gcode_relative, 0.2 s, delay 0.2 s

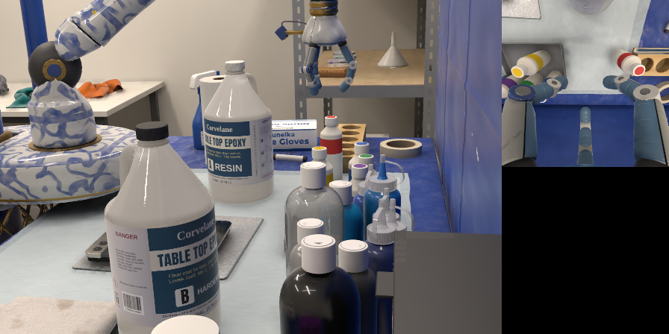R 637 79 255, 0 0 -100, 51 86 0, 58, tips 0 -37 147, 32 18 146, -32 19 146. Base. Camera 758 -1303 503, -20 94 -29, 98 19 -5

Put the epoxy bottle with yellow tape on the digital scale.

G91 G1 X-0.4 Y-44.8 Z-18.2 A0.0 B0.0 C0.0 S58.1
